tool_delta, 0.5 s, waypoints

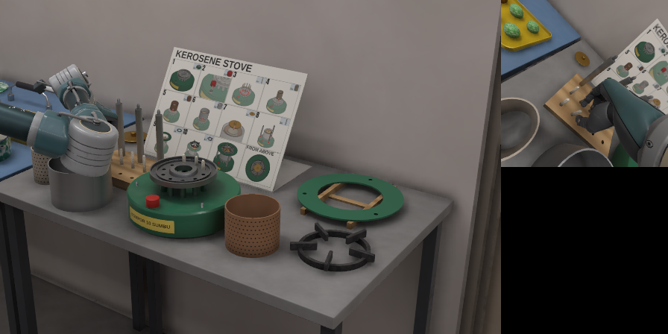R -379 760 1842, 0 100 0, 42 0 91, 10, tips 15 29 125, 16 64 125, 6 44 74, -10 40 66, -22 40 59. Base. Camera 840, 0 40 91, 100 -1 0

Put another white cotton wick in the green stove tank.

R500500512500500500494t500506500i500495500m500500500r500500500l500500500 B500500500
